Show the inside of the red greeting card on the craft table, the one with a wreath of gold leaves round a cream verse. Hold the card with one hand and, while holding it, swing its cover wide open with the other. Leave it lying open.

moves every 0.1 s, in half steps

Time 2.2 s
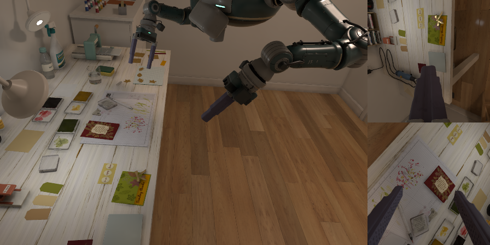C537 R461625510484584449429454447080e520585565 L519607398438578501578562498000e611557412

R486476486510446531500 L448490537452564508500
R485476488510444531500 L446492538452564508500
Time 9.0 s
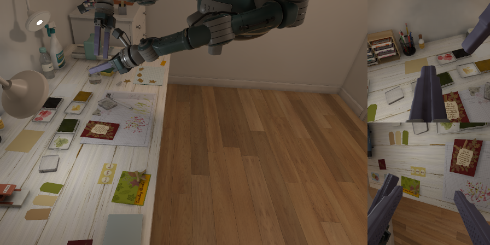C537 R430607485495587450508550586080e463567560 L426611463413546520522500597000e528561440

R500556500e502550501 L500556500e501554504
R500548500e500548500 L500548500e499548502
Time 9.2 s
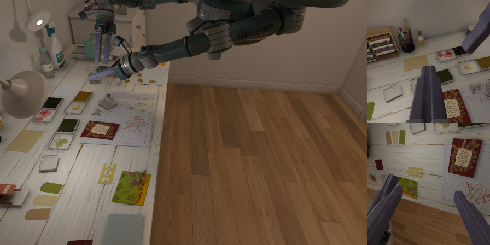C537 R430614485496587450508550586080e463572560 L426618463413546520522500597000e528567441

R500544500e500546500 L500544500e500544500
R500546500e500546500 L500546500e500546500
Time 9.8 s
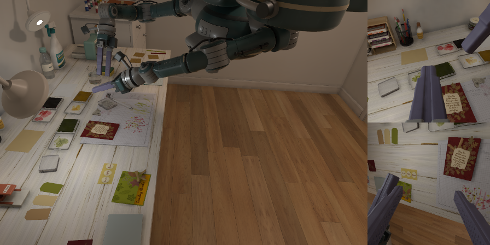C537 R430627485496587450508550586080e463585560 L426631463413546520522500597000e528580441

R500544500e500544500 L500544500e500542500
R500542500e500544500 L500542500e501542498
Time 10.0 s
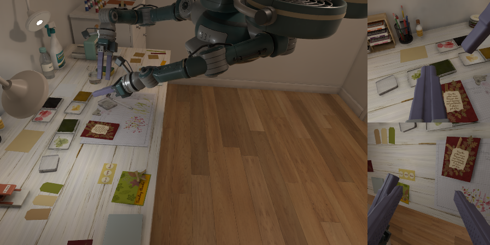C537 R430631485495587450508550586080e463589560 L426635463413546520522500598000e528584441

R500546500e500546500 L500546500e500546500
R500546500e500546500 L500546500e500546500
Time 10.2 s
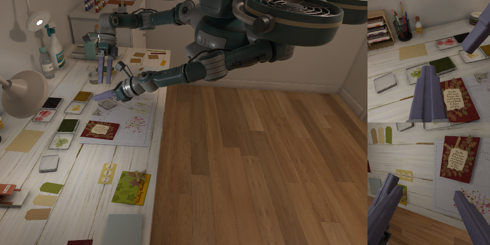C537 R430636485495587450508550586080e463594560 L426640463413546520522500597000e528589440

R500546500e500546500 L500546500e500546500
R500544500e500544500 L500544500e501544498
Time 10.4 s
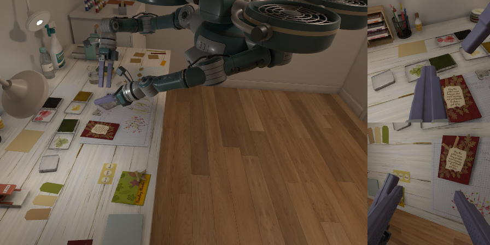C537 R430640485495587450508550586080e463598560 L426644463413546520522500597000e528593441

R500548500e500546500 L500546500e500548500
R500546500e500544500 L500546500e500546500
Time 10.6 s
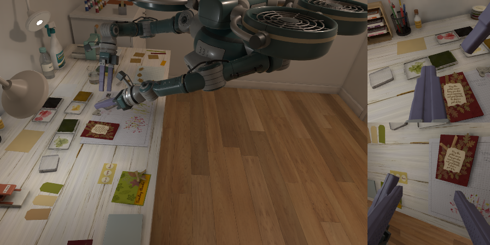C537 R430645485495587450508550586080e463602560 L426648463413546520522500597000e528598440

R500544500e500546500 L500546500e500544500
R500544500e500546500 L500546500e500544500
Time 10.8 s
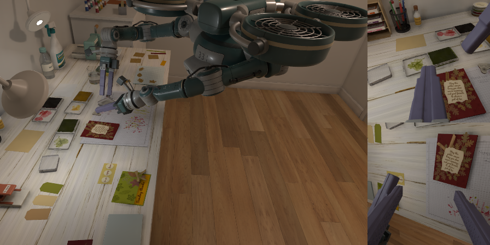C537 R430648485495587450508550586080e463607560 L426652463413546520522500598000e528602441

R500548500e500548500 L500548500e500548500
R500550500e500548500 L500548500e500548500
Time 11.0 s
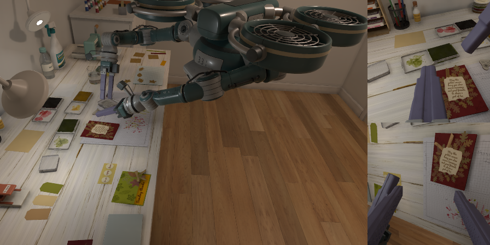C537 R430654485495587450508550586080e463612560 L426658463413546520522500597000e528607441

R500548500e500548500 L500548500e500548500
R500546500e500546500 L500546500e500546500
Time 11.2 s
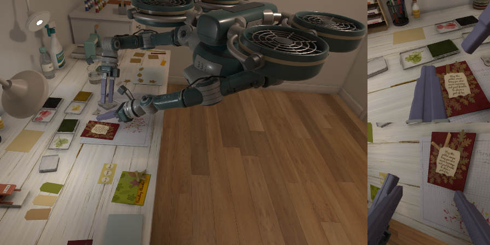C537 R430659485495587450508550586080e463616560 L426662463413546520522500597000e528611441

R500544500e500546500 L500544500e500546500
R500542500e500544500 L500542500e501544498
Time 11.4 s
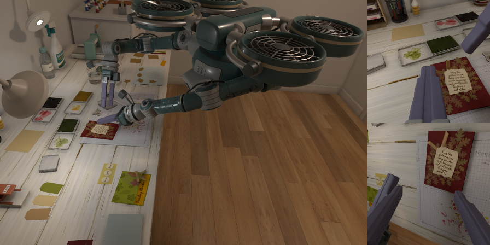C537 R430663485495587450508550586080e463621560 L426667463413546520522500597000e528616441

R500544500e500544500 L500544500e500544500
R500544500e500544500 L500544500e500544500
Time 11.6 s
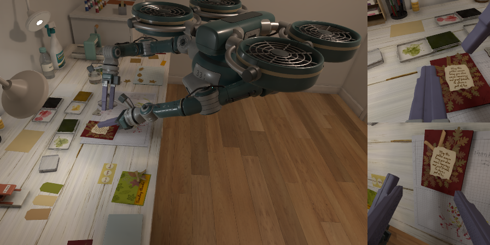C537 R430667485495587450508550586080e463625560 L426671463413546520522500598000e528620440

R500546500e500544500 L500546500e500544500
R500546500e500546500 L500546500e500546500
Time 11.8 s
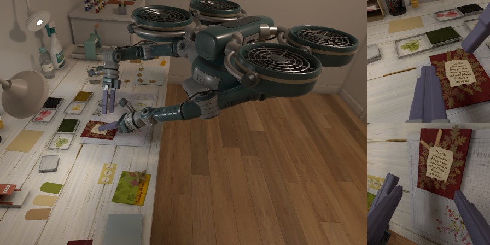C537 R430672485495587450508550586080e463629560 L426676463413546520522500597000e528625440

R500544500e500546500 L500544500e500544500
R500540500e500544500 L500540500e501542498
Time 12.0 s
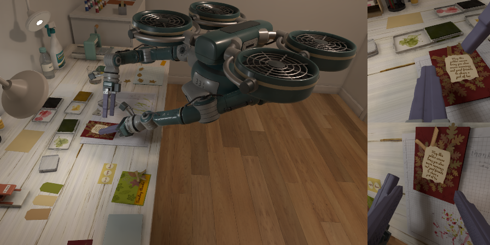C537 R430676485495587450508550586080e463634560 L426680463413546520522500597000e528629440

R500536500e498542499 L500536500e499538496
R500530500e498536499 L500530500e500530494
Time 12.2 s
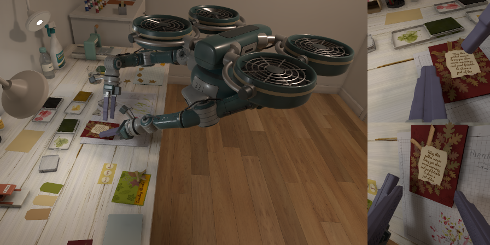C537 R430680485495587450508550586080e463638560 L426683463413546520522500597000e528633440

R500522500e498526499 L500522500e499522497
R500512500e500514500 L500512500
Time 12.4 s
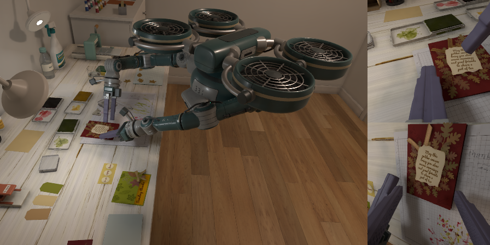C537 R430681485495587450508550586080e463641560 L426685463413546520522500597000e528635440

L500506500
hold
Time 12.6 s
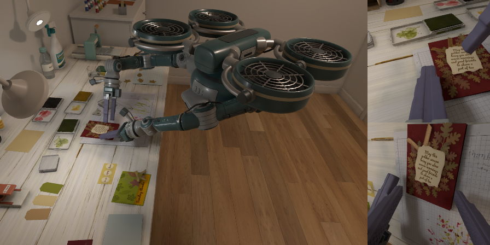C537 R430682485495587450508550586080e463642560 L426685463413546520522500598000e528636440

L500502500
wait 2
R500502500 L500502500
R499506502 L500506500
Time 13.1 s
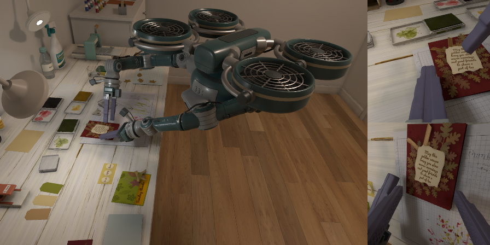C537 R430682485495587450508550586080e463642560 L426685463413546520522500597000e528636440

R499508502500498500500 L499508502
R499510502 L499510502499500502500
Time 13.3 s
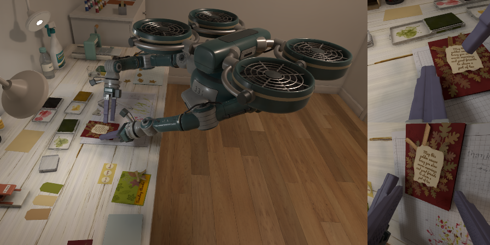C537 R430683485496587450508550586080e463642560 L426686463413546520522500597000e528636440

R498510499 L500510500
R498510499 L501510498
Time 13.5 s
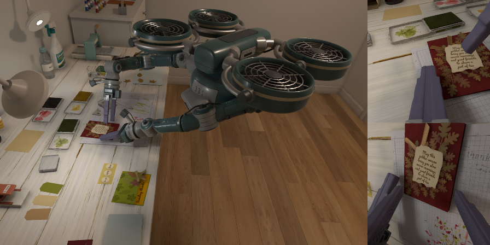C537 R429683485496587450507550586080e463642560 L426687463413545520522500597000e528638440

R500510500 L500510500
R500508500 L497508501
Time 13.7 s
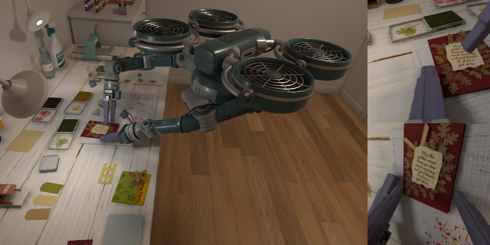C537 R429684485496587450507550586080e463642560 L426688463413545520522500597000e528639441

R500508500 L500506500
R500508500 L500506500
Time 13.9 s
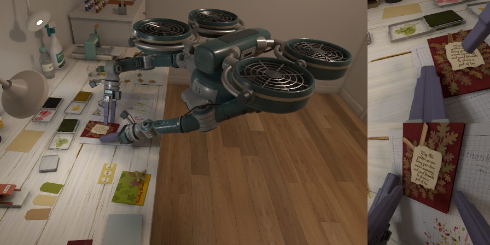C537 R429685485496587450507550586080e463642560 L426688463413545520522500597000e528639442

R500500500 L501498498
hold
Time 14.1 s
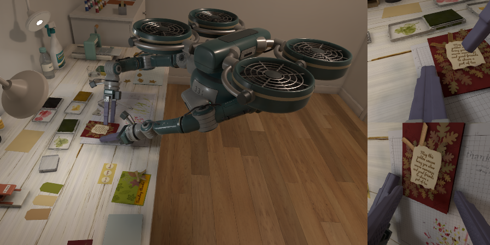C537 R429685485496587450507550586080e463642560 L426689463413545520522500597000e528639442

hold
hold
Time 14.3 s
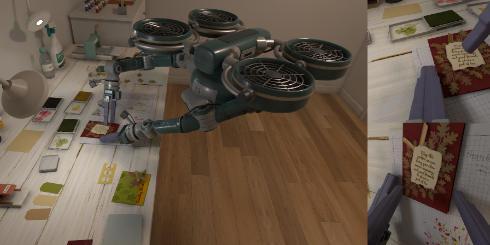C537 R429685485496587450507550586080e463642560 L426688463413545520522500597000e528639441

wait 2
R501500498 L500504500
R499500496 L500506500
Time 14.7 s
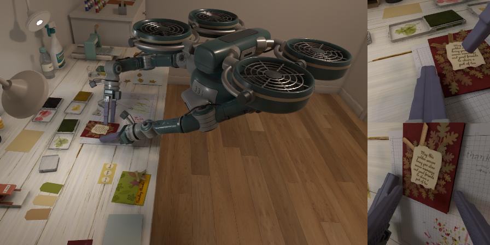C537 R429684485496587450507550586080e463642560 L426689463413545520522500597000e528639441

R500500489
R498500487
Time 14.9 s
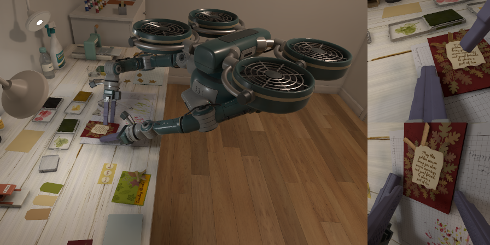C537 R429684484496587450507550586080e463643559 L426689463413545520522500597000e528639442

R498498482
R498498482
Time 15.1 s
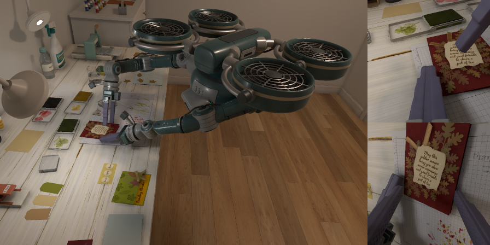C537 R429684483496587450507550586080e463644558 L426689463413545520522500597000e528639442

R498498482
R497498484
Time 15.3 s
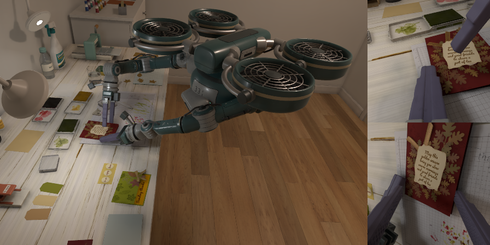C537 R429684481496587451507550587080e462645556 L426689463413545520522500598000e528639442

R498498482
R499500478
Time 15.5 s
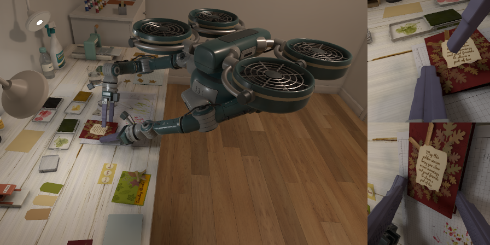C537 R429684480496587451507549587080e461645554 L426689462413545519522501598000e528639442

R499500478
R499500480 L501502503
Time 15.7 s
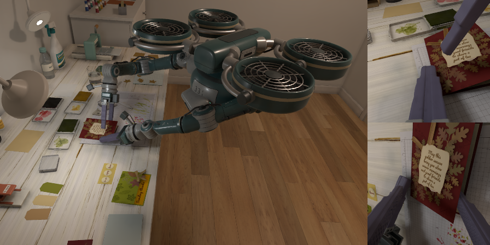C537 R429684477496587451507550587080e461646552 L426689463413545519522501598000e528639442

R499500485
R500502489
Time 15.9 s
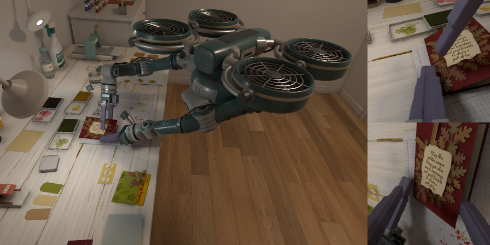C537 R429684476496587451507550587080e461647551 L426689463413545520522501598000e528640442

R500502494
R499504496
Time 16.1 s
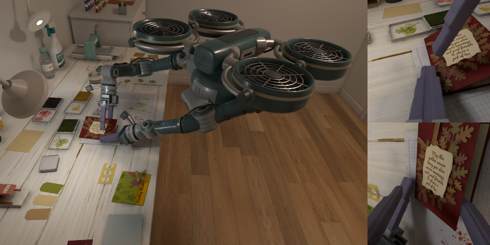C537 R428684475496587450507550586080e460647550 L426689463413545520522500598000e528640442

hold
hold
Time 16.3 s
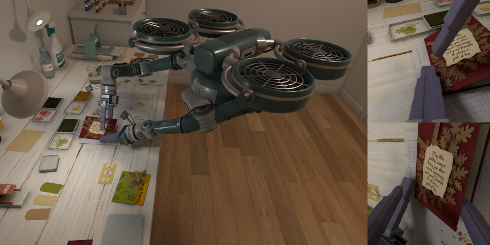C537 R428684475496587450507550586080e460647550 L426689463413545520522500598000e528640442

L508498496501500498500
L519492494501500496500
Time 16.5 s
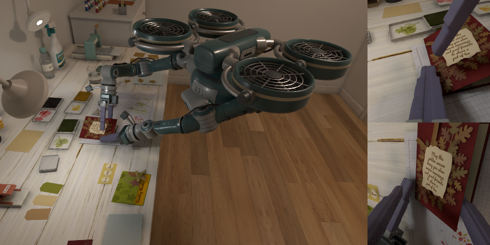C537 R428684475496587450507550586080e460647550 L427689463413545520522500598000e529639441

L541490493501502496500
L558488498500504500500
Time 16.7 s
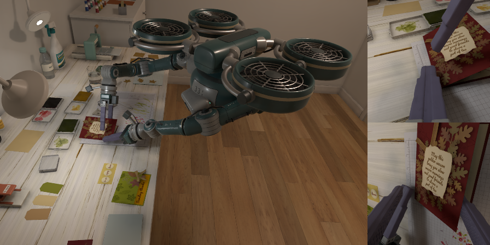C537 R428684475496587450507550586080e460647550 L431688462414546520523499597000e530638436

L562488518499510502500
L554490545499512502500
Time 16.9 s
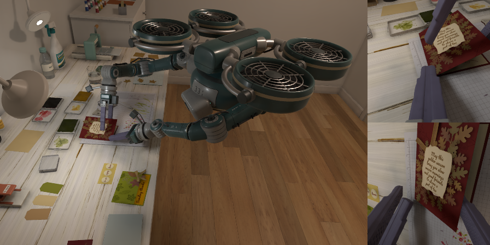C537 R428684475496587450507550586080e460647550 L437686464414546523526500597000e535639428

L534498570500512500500
L519502581501510498500
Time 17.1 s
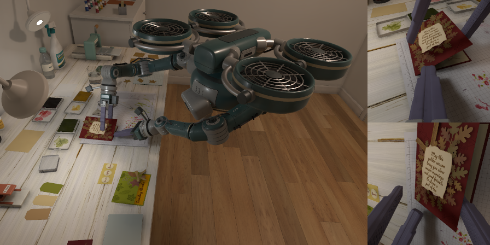C537 R428684475496587450507550586080e460647550 L440686469415545525529500596000e536640427

L508504584501510498500
L502506577500510500500
